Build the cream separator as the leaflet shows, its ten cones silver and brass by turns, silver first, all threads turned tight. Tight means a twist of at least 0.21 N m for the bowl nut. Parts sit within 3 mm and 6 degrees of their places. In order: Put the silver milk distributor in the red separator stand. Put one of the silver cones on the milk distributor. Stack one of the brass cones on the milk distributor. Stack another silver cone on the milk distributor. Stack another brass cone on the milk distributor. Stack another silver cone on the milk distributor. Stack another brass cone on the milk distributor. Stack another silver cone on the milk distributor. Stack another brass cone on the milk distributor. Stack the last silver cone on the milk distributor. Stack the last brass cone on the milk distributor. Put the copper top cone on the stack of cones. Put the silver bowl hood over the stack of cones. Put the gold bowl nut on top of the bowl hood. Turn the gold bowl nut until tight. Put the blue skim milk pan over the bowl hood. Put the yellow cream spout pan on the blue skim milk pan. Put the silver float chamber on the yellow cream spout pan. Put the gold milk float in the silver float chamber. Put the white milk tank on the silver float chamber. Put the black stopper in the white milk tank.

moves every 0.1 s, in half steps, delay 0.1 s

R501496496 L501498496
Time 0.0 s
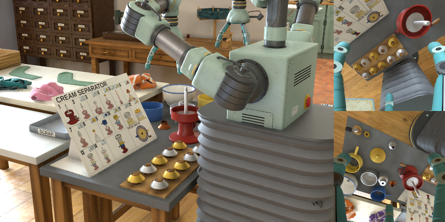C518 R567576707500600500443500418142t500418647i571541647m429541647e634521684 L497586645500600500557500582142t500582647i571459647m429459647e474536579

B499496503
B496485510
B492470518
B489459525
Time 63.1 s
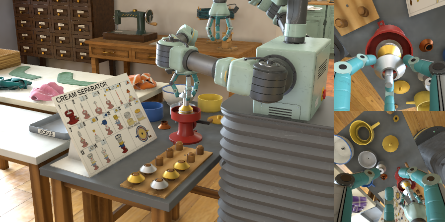C518 R550572728500600500500500400039t500472646i524514646m476514646e614541724 L513622674500600500407500536055t500536646i531483646m469482647e497566605

L502514494
L501522496
L501528496
L501536496
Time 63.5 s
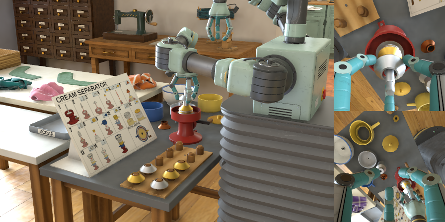C518 R550572728500600500500500400039t500472646i524514646m476514646e614541724 L513626674500600500407500536055t500536646i531483646m469482647e497569605

L501540496
L501536496
L501528496
hold
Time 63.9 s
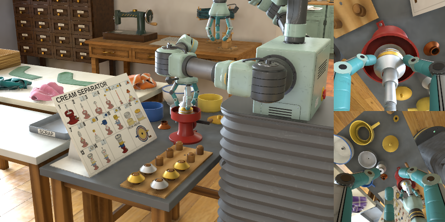C518 R550572728500600500500500400039t500472646i524514646m476514646e614541724 L513633674500600500407500536055t500536646i530483646m469482647e497573605

hold
L501500498
hold
hold
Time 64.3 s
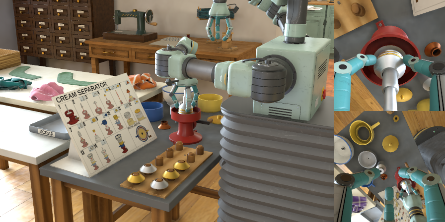C518 R550572728500600500500500400039t500472646i524514646m476514646e614541724 L513634674500600500407500536055t500536646i530483646m469482647e497574605

hold
Lt500499500i499500500m501501500
Lt500501500i499500500m501500500
Lt500502500i501499500m499499500
Lt500503500i503499500m497498500
Lt500504500i504498500m496498500
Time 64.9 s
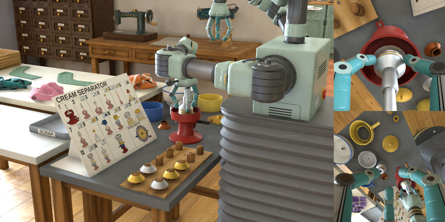C518 R550572728500600500500500400039t500472646i524514646m476514646e614541724 L513634674500600500407500536058t500538646i531482646m468482647e497574605

Li504498500m496498500
Lt500503500i503498500m497498500
hold
L501496496i502499500
hold
L501486496
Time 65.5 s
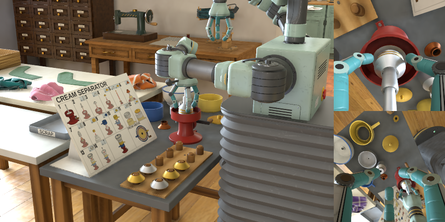C518 R550572728500600500500500400039t500472646i524514646m476514646e614541724 L513634674500600500407500536067t500542646i536480646m464479647e497574605

L501470496
L503446497
L503422497
L502408499
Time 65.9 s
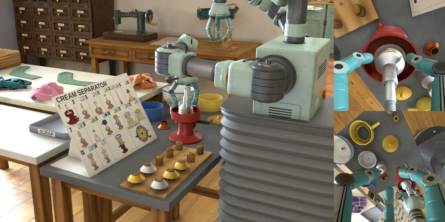C518 R550572728500600500500500400039t500472646i524514646m476514646e614541724 L513628674500600500407500536068t500542646i536479646m464479647e497569604

L501404498
L502416492
L500438485
L500464469
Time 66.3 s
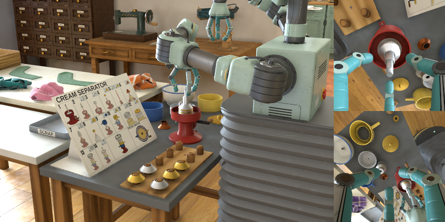C518 R550572728500600500500500400039t500472646i524514646m476514646e614541724 L513613673500600500407500536068t500542646i536479646m464479647e498559604

L497490449
L495512424e452520446
L493530403e441536428
L493544388e437546417
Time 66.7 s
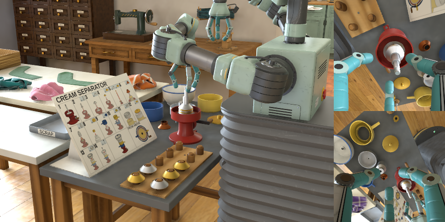C518 R550572728500600500500500400039t500472646i524514646m476514646e614541724 L512612664500600500407500536068t500542646i536479646m464479647e490560595

L492552382e441550412
L493558380
L493562380
L494566382
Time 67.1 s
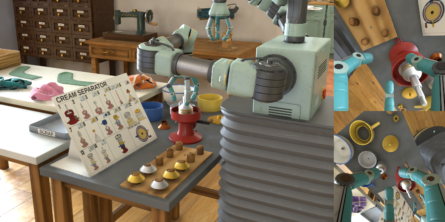C518 R550572728500600500500500400039t500472646i524514646m476514646e614541724 L510621645500600501407500536068t500542646i536479646m464479647e480569578

L494566382
L494568384
L493570386
L493572386
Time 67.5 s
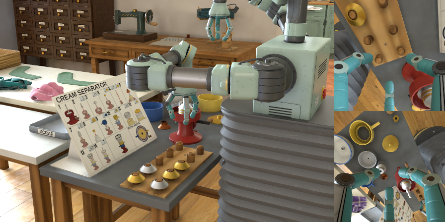C518 R550572728500600500500500400039t500472646i524514646m476514646e614541724 L509633625500600501407500536068t500542646i536479646m464479647e474578561

L493572388
L494576393
L494578399
L496576414
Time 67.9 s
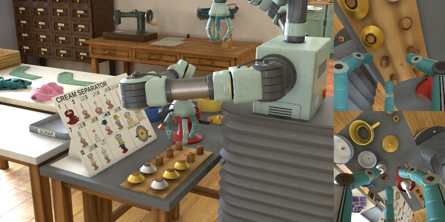C518 R550572728500600500500500400039t500472646i524514646m476514646e614541724 L507647606500600500407500536068t500542646i536479646m464479647e473587542

L497568435
L499558458
L499548479
L500536492
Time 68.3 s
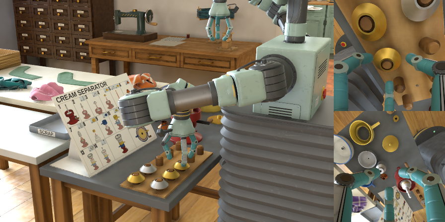C518 R550572728500600500500500400039t500472646i524514646m476514646e614541724 L506659596500600500407500536068t500542646i536479646m464479647e475593533

hold
hold
hold
hold
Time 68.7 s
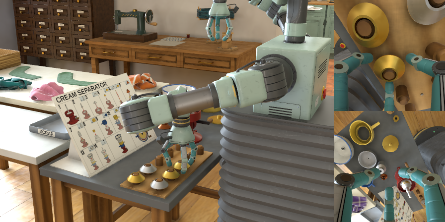C518 R550572728500600500500500400039t500472646i524514646m476514646e614541724 L506662595500600500407500536068t500542646i536479646m464479647e476595532

hold
hold
hold
L502498501
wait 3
Lt500496501i497502501m504502500
Lt500490501i491505501
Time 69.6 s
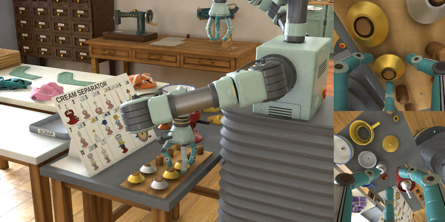C518 R550572728500600500500500400039t500472646i524514646m476514646e614541724 L506662596500600500407500536068t500542646i536479646m464479647e476595533

Lt500495500m505503500
Lt500494500i495502500m505503500
Lt500499500i500500499m505503500
Lt500496499i496502498m503501499
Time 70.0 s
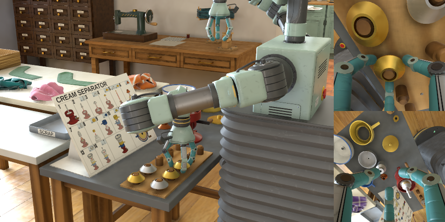C518 R550572728500600500500500400039t500472646i524514646m476514646e614541724 L506662596500600500407500536055t500535647i530482647m468482647e476595533

L501496496
L501484496i495503499
L501468498m502502499
L501450502m503502499
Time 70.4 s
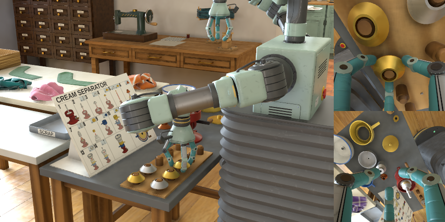C518 R550572728500600500500500400039t500472646i524514646m476514646e614541724 L506660596500600500407500536054t500534647i530483646m468481647e475594533

L501438511
L505426528
L505416551
L506412572
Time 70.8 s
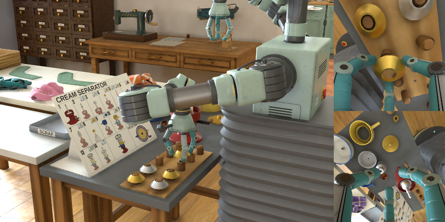C518 R550572728500600500500500400039t500472646i524514646m476514646e614541724 L507649600500600500407500536054t500534647i530483647m468482646e474587538

L508412587
L508416595
L509418600
L510422602
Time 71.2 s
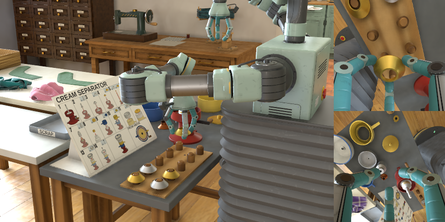C518 R550572728500600500500500400039t500472646i524514646m476514646e614541724 L508634616500600500407500536054t500534647i530483647m468482646e473578555

L509426604
L511430606
L510432608
L510434610
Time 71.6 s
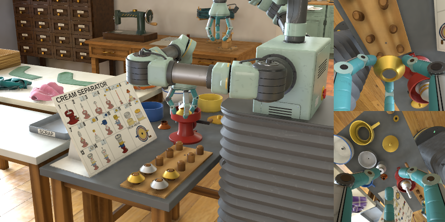C518 R550572728500600500500500400039t500472646i524514646m476514646e614541724 L510622635500600500407500536054t500534647i530483647m468482646e478568572

L510436610
L509440612
L509444612
L508450610
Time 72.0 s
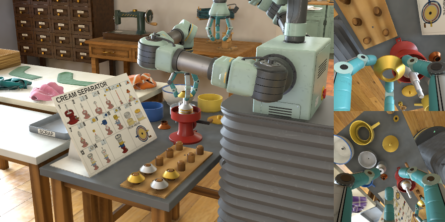C518 R550572728500600500500500400039t500472646i524514646m476514646e614541724 L511612655500600499407501536054t500534647i530483647m468482646e487560589

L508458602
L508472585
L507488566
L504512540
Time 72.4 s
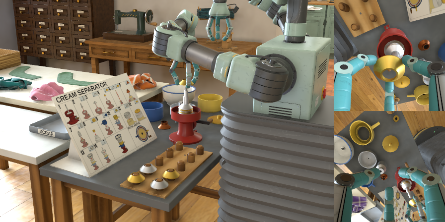C518 R550572728500600500500500400039t500472646i524514646m476514646e614541724 L513607671500600499407501536054t500534647i530483647m468482646e497555602

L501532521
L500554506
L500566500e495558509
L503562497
